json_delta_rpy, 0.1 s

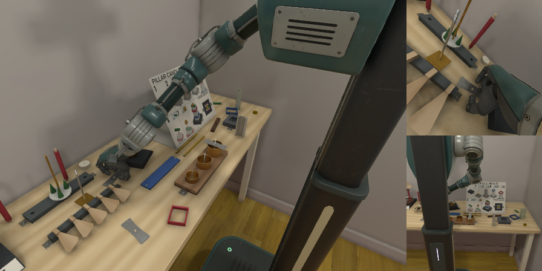R 486 127 -4, 0 0 -100, 99 17 0, 19, tips 17 23 107, 17 71 107, 7 43 74, -10 41 66, -21 39 59. Base. Camera 0 478 530, 38 -75 -55, -87 -48 5

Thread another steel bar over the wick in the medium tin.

{"arm": {"thumb": {"thumb_x": 0.0, "thumb_y": 1.6, "thumb_z": -0.1}}}
